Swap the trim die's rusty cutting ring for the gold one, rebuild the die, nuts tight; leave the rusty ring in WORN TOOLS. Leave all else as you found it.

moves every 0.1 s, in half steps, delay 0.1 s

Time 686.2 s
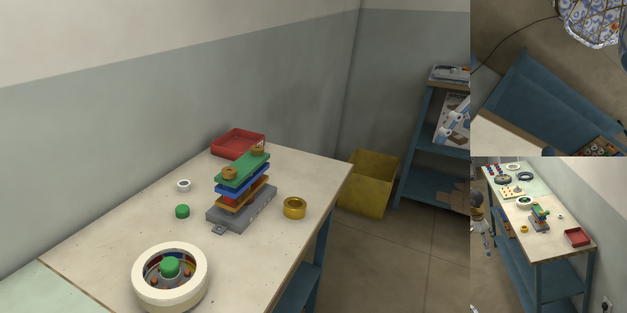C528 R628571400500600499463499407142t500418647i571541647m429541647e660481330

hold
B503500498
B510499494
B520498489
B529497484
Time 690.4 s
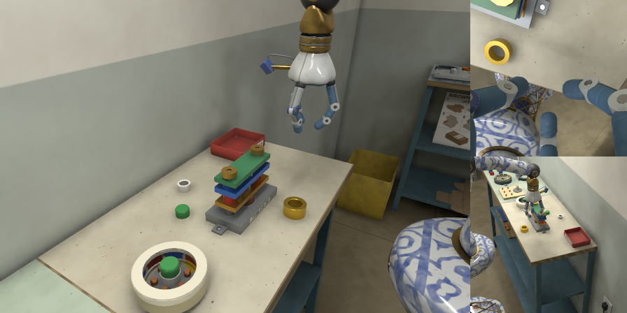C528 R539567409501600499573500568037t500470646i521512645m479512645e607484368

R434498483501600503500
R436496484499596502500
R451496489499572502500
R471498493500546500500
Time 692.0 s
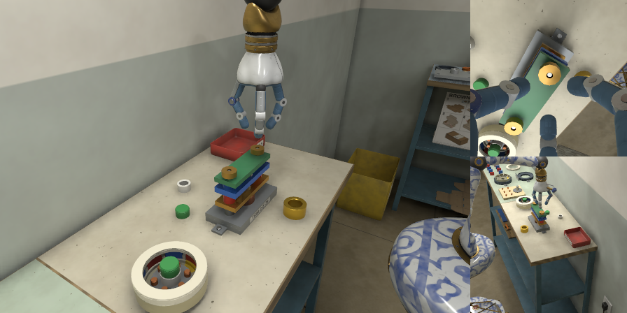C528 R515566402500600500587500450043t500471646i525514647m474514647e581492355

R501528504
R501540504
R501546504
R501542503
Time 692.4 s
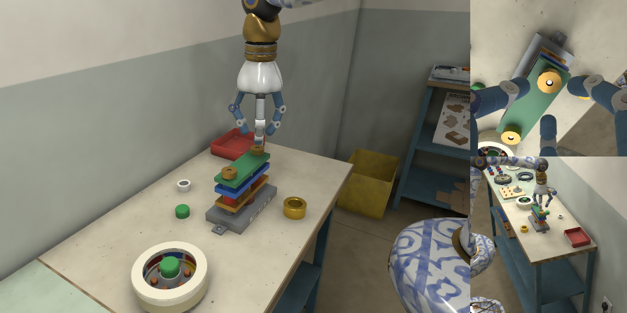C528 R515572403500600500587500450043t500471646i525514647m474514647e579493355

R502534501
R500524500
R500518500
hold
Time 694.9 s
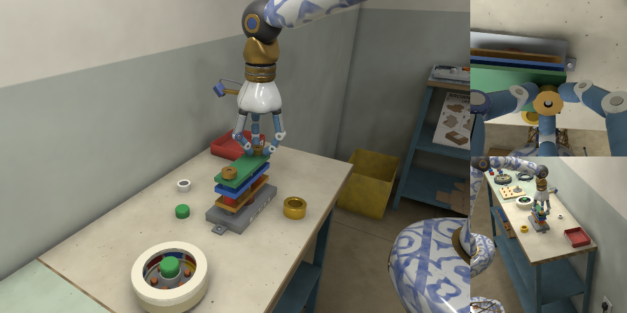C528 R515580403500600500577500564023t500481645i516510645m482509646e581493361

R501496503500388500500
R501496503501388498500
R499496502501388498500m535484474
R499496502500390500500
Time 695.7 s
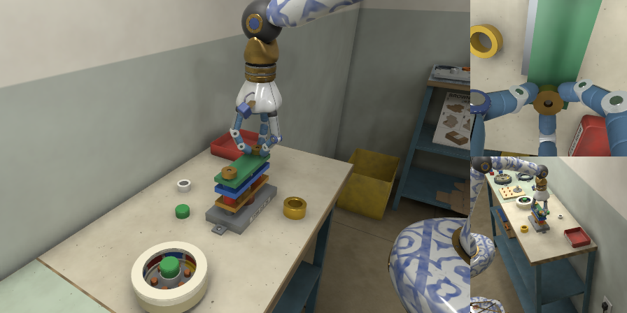C528 R515580403500600500429500570023t500481645i516509645m482509645e584492368

R499496504501388498500
R499496504501390498500
R499496502500390500500
R499496502500390500500
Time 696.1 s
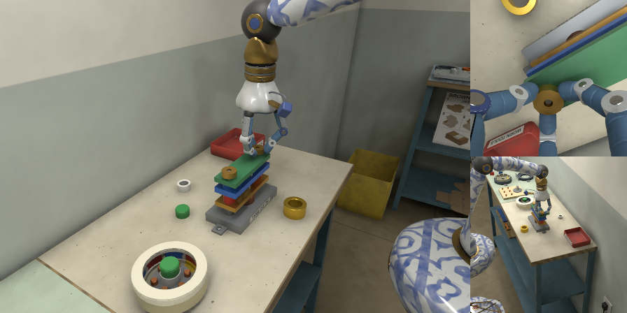C528 R515580403501600500400501495023t500481645i517509645m483509645e586492371

R499496502500390500500
R499496502500388500500t500524486i469481476m533484475
R499496502501388498500
R499496502501390498500
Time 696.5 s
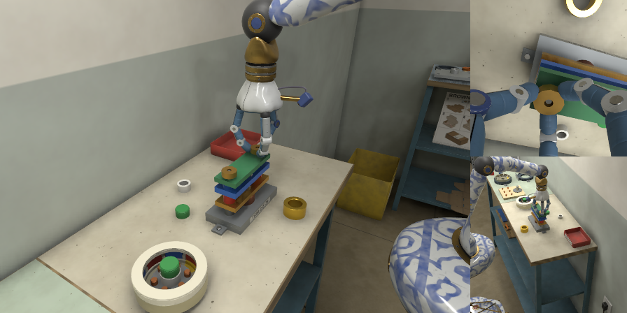C528 R515580403500600500436500423023t500481645i517509645m483509645e587492374

R499496502500390500500
R499496502500390500500
R499496502500388500500
R499496502500390500500
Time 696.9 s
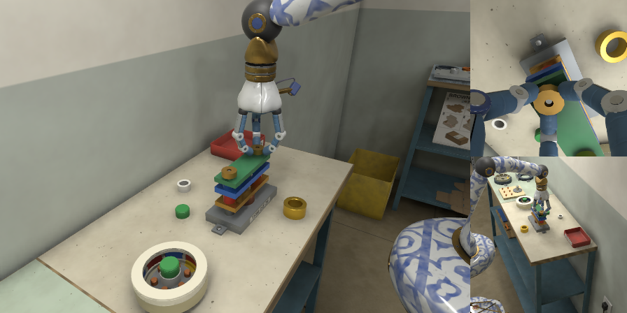C528 R515579403500600500514500401023t500481645i517509645m483510645e588492378

R499496502500394500500
R499496502500416500500
R499496502500438500500
R499496502502450501500
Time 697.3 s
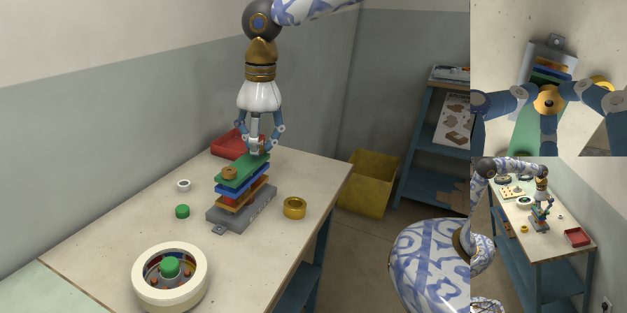C528 R515579403500600500577500437023t500481645i517509645m483510645e590492381

R499498502500454500500
R499498502500458500500t500514493i480488488m522489488e512512542
R499498502500464500500t500503499i496498499m504498499e519520565
R499498502500474500500t500499500i501500500m499500500e517520558
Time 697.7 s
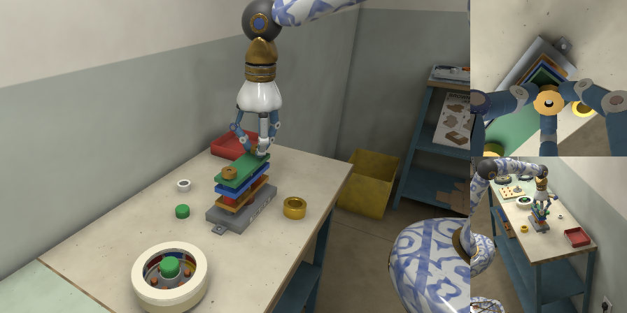C528 R515579403500600500595500468023t500481645i517509645m483510646e591493385

Rt500499500i502500500m500501500
Rt500498499m500501499
R500500500t500498500i502500500m500501499
Rt500497500i502501499m499502499
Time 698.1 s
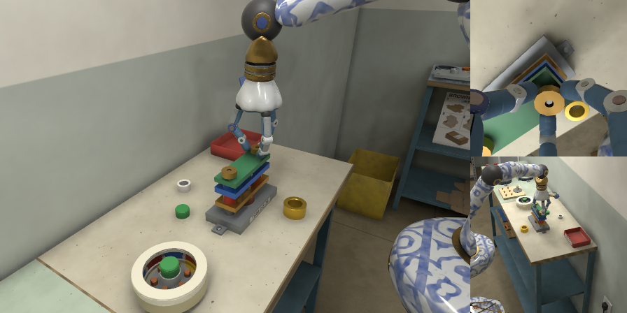C528 R515579403500600500598500479028t500479645i519511646m479511647e593496392

Rt500499500
R500498500500510500500
R500496500499538502500t500499500i502501500m499501500
R500496500499568502500t500498501i503502501m498501500
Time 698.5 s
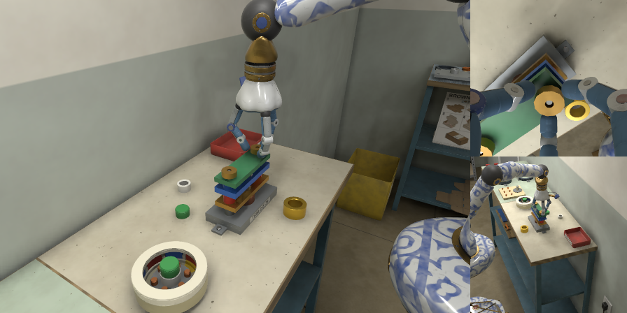C528 R515579403500600500597500476032t500477645i521511645m479513646e593496392

R500498500500592500500t500497501
R500500500500604500500t500497502m498501501
R500500500499610502500
R500500500499610502500
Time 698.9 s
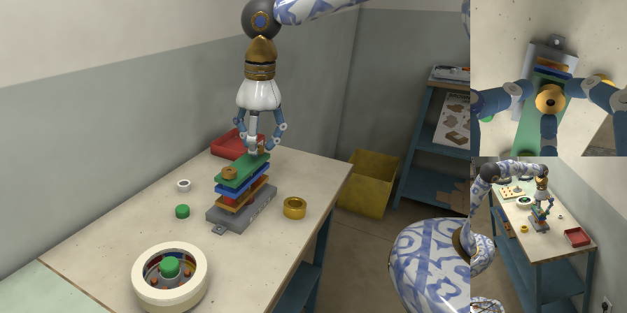C528 R515579403500600500564500423037t500474646i523513646m477514646e592494388

R500498500500612500500t500499500
R500498500500610500500
R500500500500610500500
R502500501500610500500
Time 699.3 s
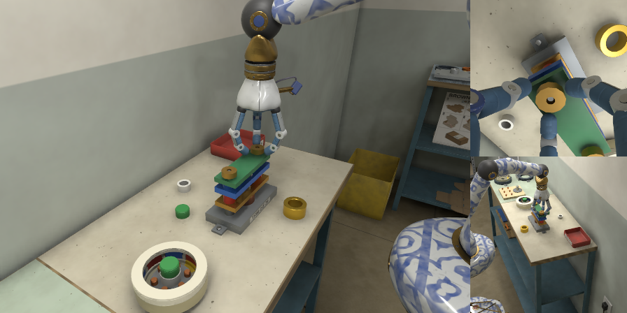C528 R515579403500600500486500401039t500473647i523513646m476514647e591493383

R500498500500610500500
R500498500499610502500
R500500500501610503500
R502500501500610500500
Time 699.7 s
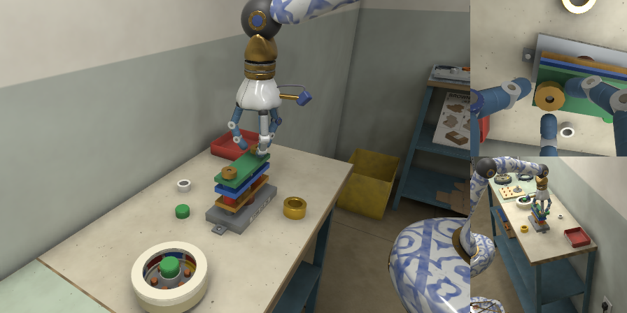C528 R515578403500600500417500444039t500472647i523513646m476514647e589492379

R501500498500612500500
R500500500500612500500
R500498500499612502500
R502498501499612502500
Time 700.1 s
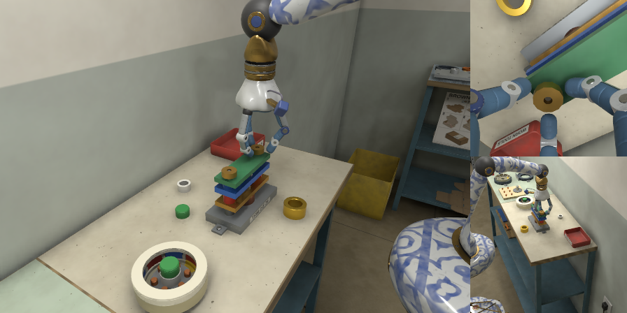C528 R515579403500600500403500523039t500472647i523513646m476514647e588492376

R500500500500610500500
R500500500500608500500
R500500500499610502500
R500500500499610502500
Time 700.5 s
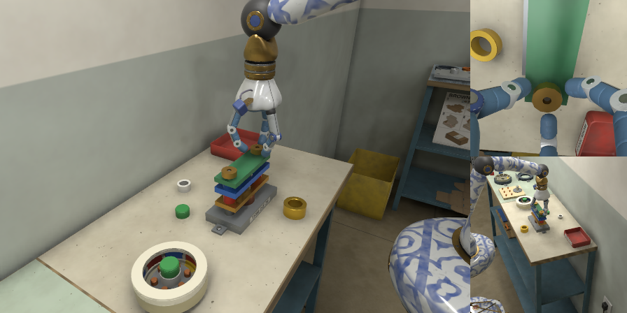C528 R515579403500600500451500587039t500472647i523513646m476514647e586491373

R500500500500610500500
R500500500500610500500
R502498501502612501500
R502498501502610501500
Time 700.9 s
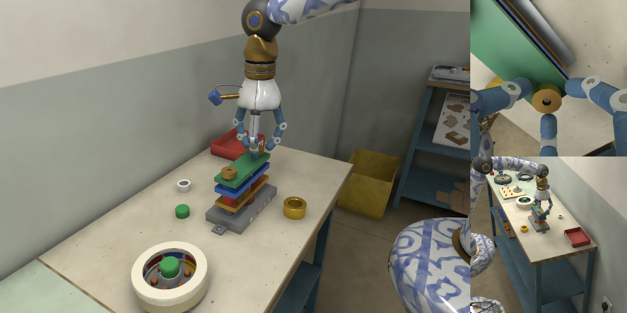C528 R515579403500600499531501595039t500472647i523513646m476514647e585491370

R500500500499610502500
R500500500499610502500
R500500500500610500500
R501500498500610500500
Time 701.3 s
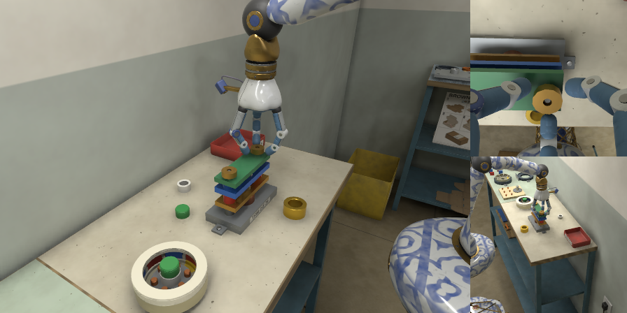C528 R515579403500600500591500541039t500472647i523513646m476514647e584491367

R500502500500610500500
R500502500500598500500t500504500i497499501m504497500e488504479
R500502500500566500500t500505500i497498501e479510462
R501500498500534500500t500505500i496498500m505497500e476512457
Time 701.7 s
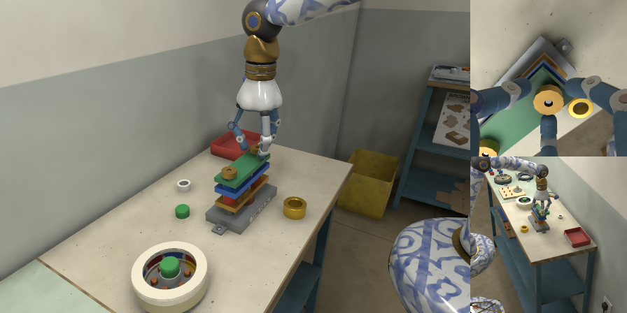C528 R515579403500600500593500463038t500473647i523513646m477514647e582492363

Rt500502499i497498499m503499499
Rt500512495i484491492m516491492
Rt500501500i498499500m502499500
Rt500512495i484490491m517490491
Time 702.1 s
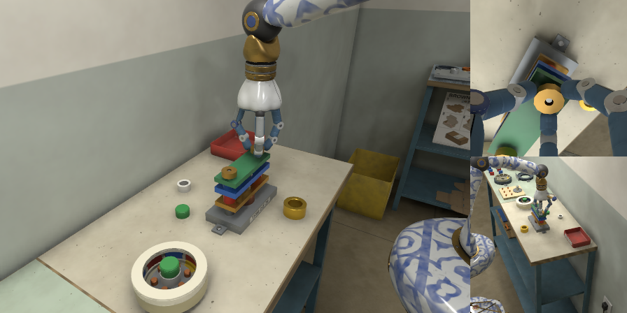C528 R515579403500600500586500449026t500479645i518510646m482510646e579494357

R499498502500490500500t500524487i470482479m531483478
R499500502500462500500t500529482i465479471m536480470
R500498500500432500500t500525485i468481476m533482475
R500498500500408500500t500523487i471482478m531483478
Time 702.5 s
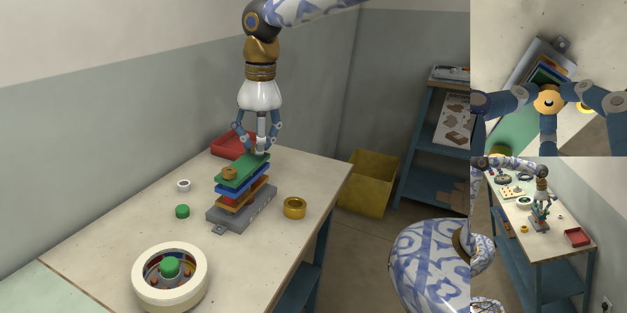C528 R515579403500600500592500461023t500481645i516510645m483510645e579494358

R499498502500394500500t500522488i471483479m530483479
R499498502500390500500i472483480m529484480
R499498502500390500500t500521488
R501498503500388500500t500521489i473483481
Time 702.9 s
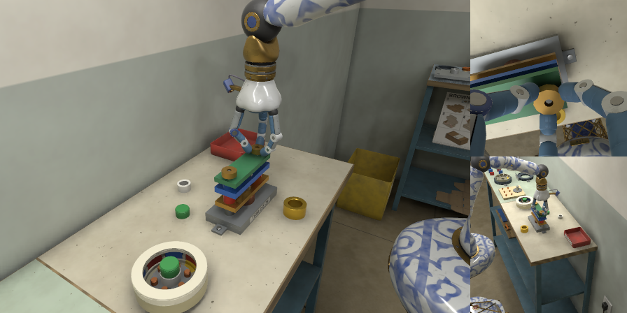C528 R515579403500600500594500533023t500481645i516510645m483510645e581493362

R501498503500388500500
R499498502500388500500
R499498502500390500500t500521489i474485482m528485481
R499498502500390500500t500520489m528486482
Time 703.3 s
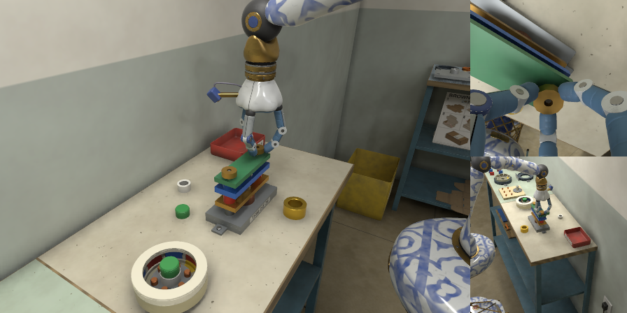C528 R515579403500600500539500592023t500481645i516510645m483509645e583492365

R499498502500390500500i475485483
R499498502500390500500m527486482
R499498502501388498500
R499498502501388498500
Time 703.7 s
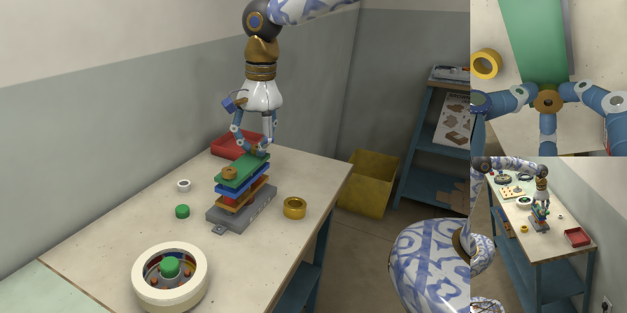C528 R515579403500600500459500591023t500481645i517509645m483509645e585492368

R499498502500388500500
R499498502500388500500
R499498502500390500500
R499498502501390498500
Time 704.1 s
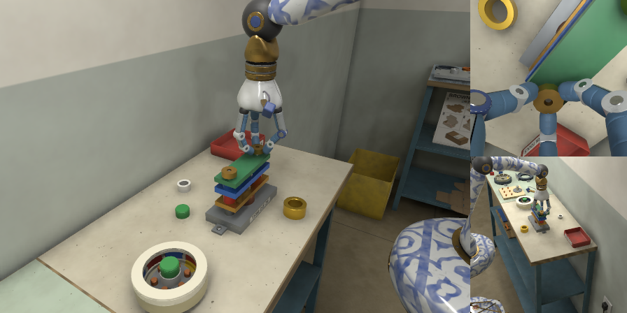C528 R515579403500600500405500530023t500480645i517509645m483509645e586491371

R499498502501390498500
R499498502500390500500
R499498502500390500500
R499498502501390498500
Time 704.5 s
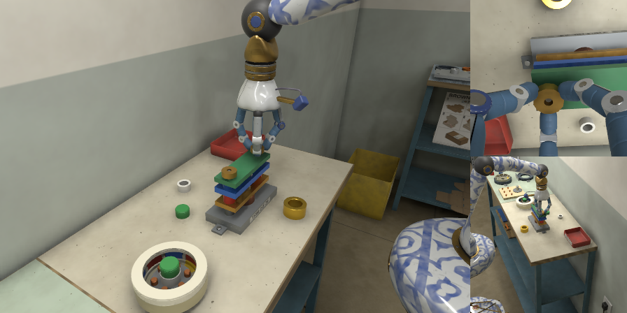C528 R515579403500600500413500450023t500481645i517509645m483510645e587492374

R499498502501388498500
R499498502500388500500i473485482m527485482
R499498502500390500500
R499498502500390500500
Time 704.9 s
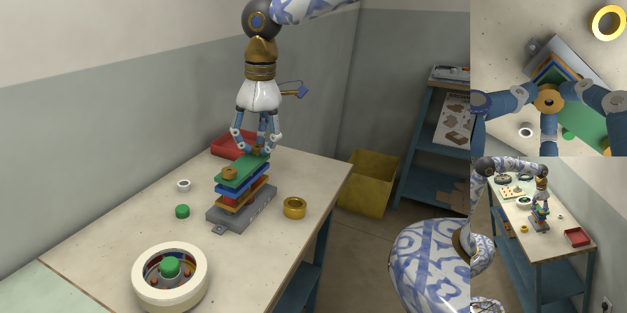C528 R515579403500600500479500402023t500481645i517510645m483510645e589492377

R499498502500388500500
R499498502500388500500
R499498502501396498500
R499498502500416500500
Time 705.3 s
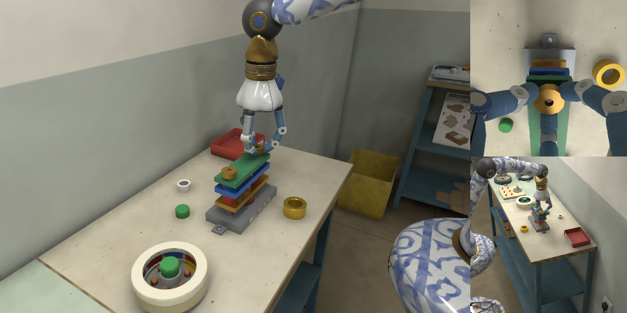C528 R515579403500600500558500418023t500481645i517510645m483510645e590492381

R499498502500432500500
R499500502500438500500t500519490i475486483m526486483e507504519
R499500502500450500500t500509496i488493494m513493494e514512542
R499500502500462500500t500499500i500500501m500500501e517520558
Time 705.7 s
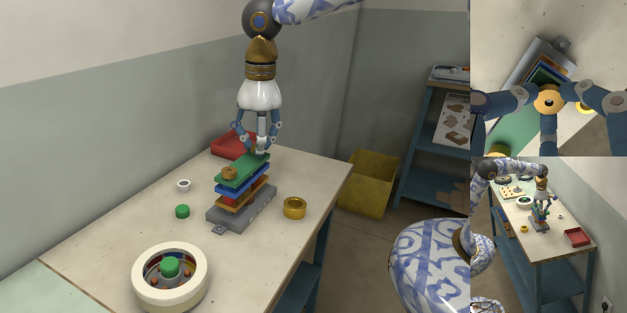C528 R515579403500600500592500462023t500481645i517510645m483510645e591493384

R499500502500480500500t500499500i501500500m499500500e513516544
Rt500498500i502500500m500501500
Rt500498500i502500499m500501499
R500500500500500500500t500497500i503501500m499502499
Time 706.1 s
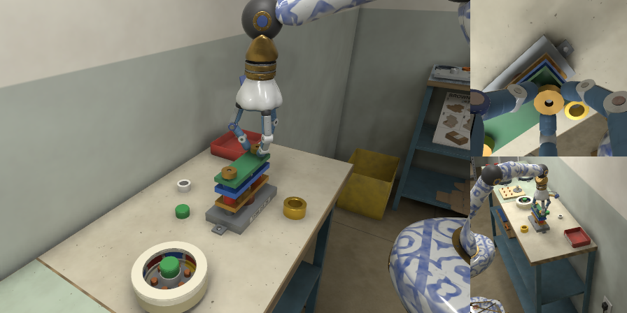C528 R515578403500600500598500479028t500479645i518512646m480511647e593496392

Rt500498500i503501500m498502499
Ri502501500
R500498500500522500500
R500498500500552500500t500498500i502501500m499501500
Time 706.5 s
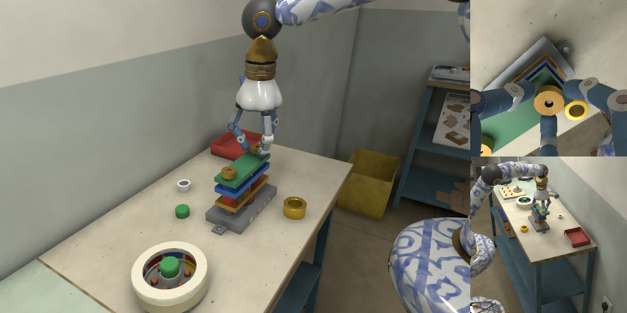C528 R515579403500600500598500479033t500476645i521513646m478513646e593496392

R500498500499578502500t500497501m499501501
R500498500499598502500t500497501m499501501
R500498500500608500500t500498501i501500501m499500501
R500498500500610500500
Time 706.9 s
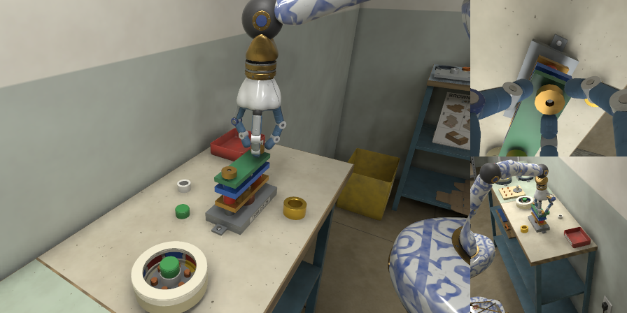C528 R515578403500600500573500431037t500474646i523513646m477514646e593494389

R500500500500612500500
R500500500502612501500t500499500
R500500500502610501500
R501498498499610502500
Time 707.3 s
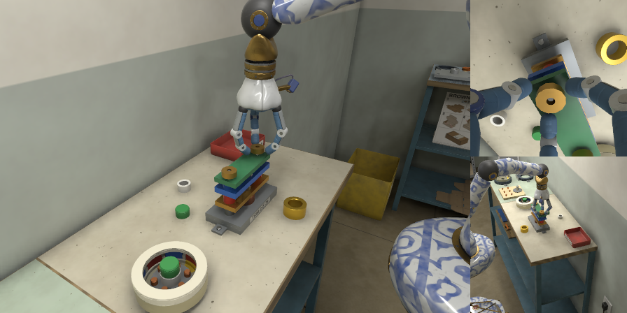C528 R515578403500600500498500400038t500473646i523513647m476514647e591493384

R501498498499610502500
R500500500499610502500
R500500500499610502500
R500500500500612500500
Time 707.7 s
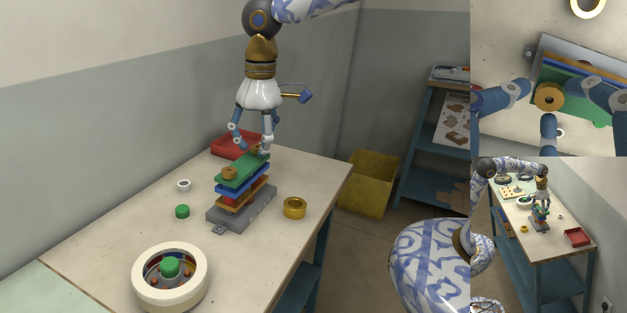C528 R515578403500600500426500433039t500472646i523513647m476514647e590492380

R500498500500612500500
R500500500499612502500
R502500501499610502500
R502500501500610500500
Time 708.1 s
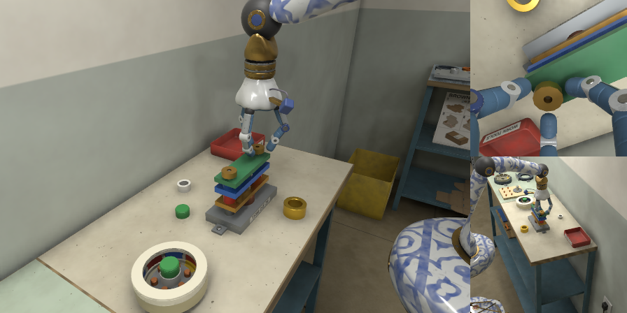C528 R515578403500600500401500511039t500472646i523513647m476514647e588492376

R500498500500612500500
R500498500499610502500
R500500500499610502500
R500500500500612500500
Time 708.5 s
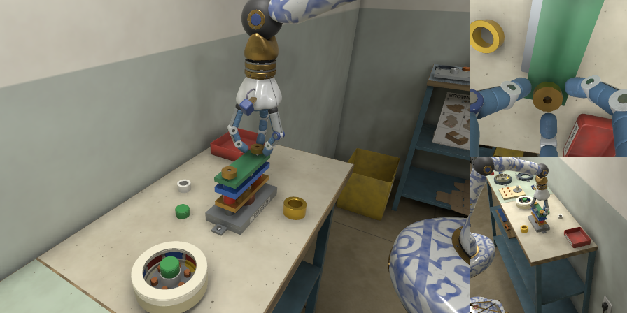C528 R515578403500600500440500580039t500472646i523513647m476514647e587491373

R500500500500612500500
R500500500500610500500
R500500500499610502500
R500500500501610503500
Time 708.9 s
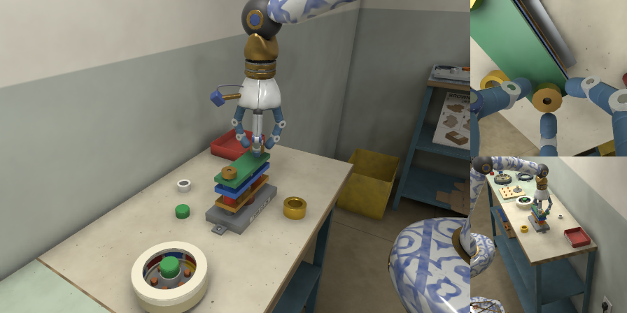C528 R515578403500600499520501598039t500472646i523513647m476514647e586491370

R502500501502610501500
R500498500500610500500
R500500500500612500500
R500500500500612500500
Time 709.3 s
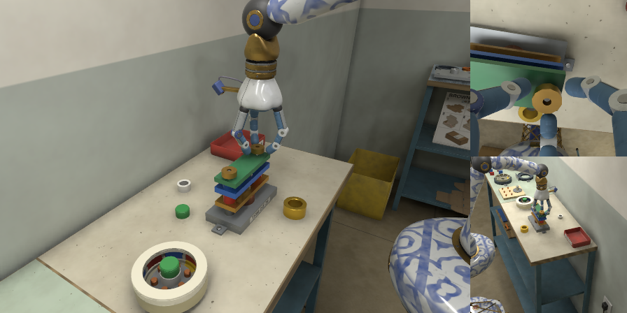C528 R515578403500600500585500552039t500472646i523513647m476514647e584491367

R500500500499610502500e496500492
R500502500499606502500i499499500m501500500
R503502499500584500500t500505500i495497500m505497500e482506469
R501502498501554498500e470514449
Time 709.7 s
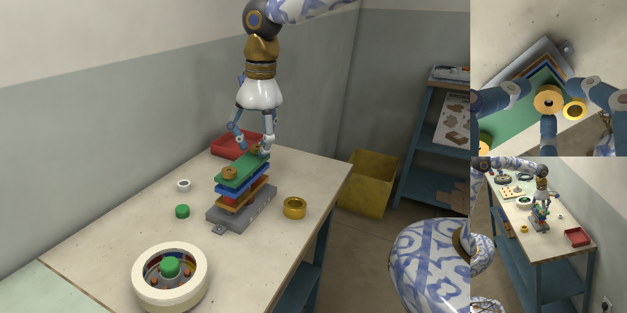C528 R515578403500600500596500473038t500472646i523513647m477514647e583492365

R498498499500526500500t500505500i495498500m505497500e475512459
R499498502t500501500i498499499m502499499
Rt500509496i486492493m513493494
Rt500518491i476486485m524486485
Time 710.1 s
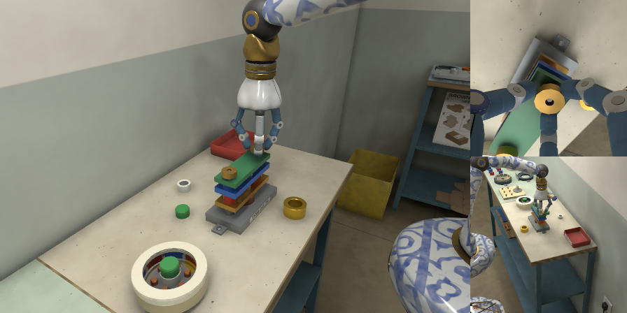C528 R515579403500600500586500449029t500478646i519511647m481511647e579494357

Rt500523487i469482478m531482478
R500498500502482501500
R500498500502452501500t500522488i469483478
R499496502500422500500m531483478
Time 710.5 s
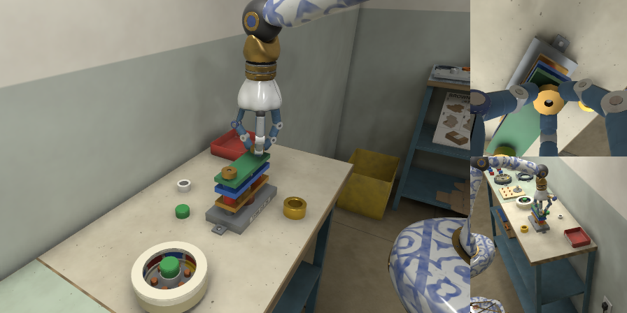C528 R515579403500600500589500454023t500481645i516509646m482509646e579493357

R500496500501402498500m532484477
R500496500500394500500i471482478
R500496500500390500500
R500496500500388500500i472482479m532486478
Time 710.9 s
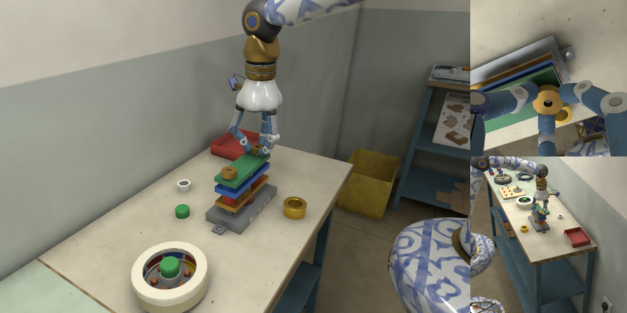C528 R515579403500600500598500519023t500481645i515510645m482508646e581493361

R500496500500388500500
R500496500500390500500
R500496500500390500500
R502496501501390498500
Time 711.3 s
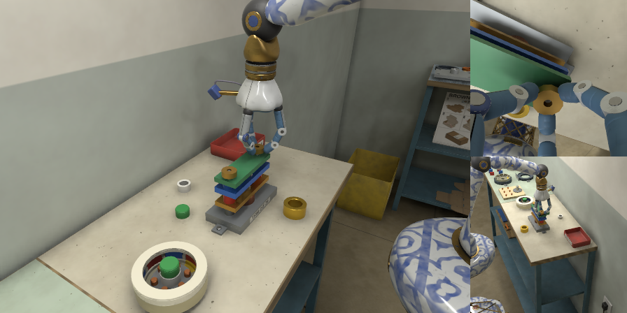C528 R515579403500600500551500586023t500481645i515510646m482509646e583492364

R501496503501388498500
R501496503500390500500
R501496503500390500500t500522488i473482479m532487478
R501496503501390498500
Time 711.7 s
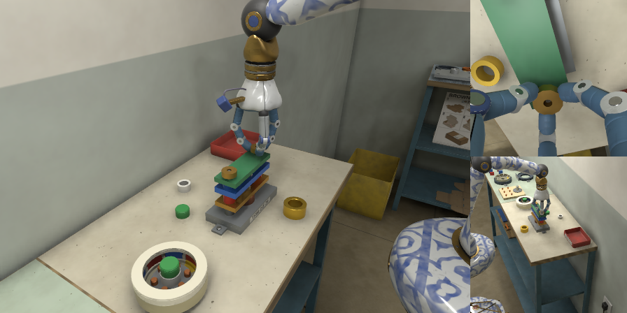C528 R515579403500600500471500596023t500480645i516510646m482509646e584491367

R499496502501388498500
R499496502500388500500
R499496502500390500500
R499496502501390498500i471483478
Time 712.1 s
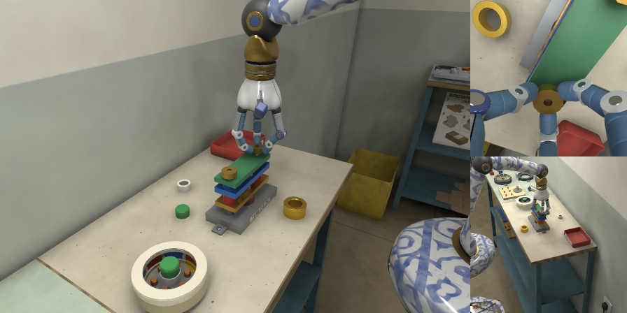C528 R515579403500600500410500543023t500480645i517509646m483509646e586491370

R499496502501388498500
R499496502500390500500
R499496502500390500500
R499496502501388498500
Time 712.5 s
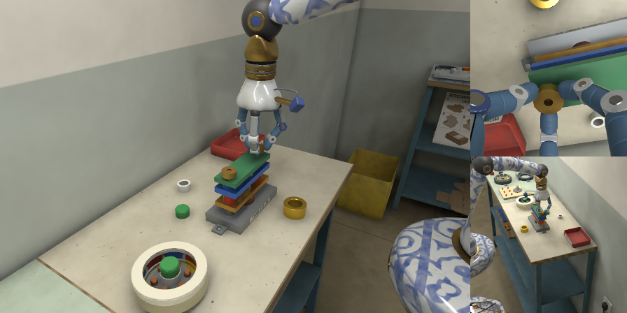C528 R515579403500600500407500463023t500480645i517508646m484510645e587491373

R499496502501388498500
R499496502500390500500i469483477m530484478
R499496502500390500500
R499496502501390498500
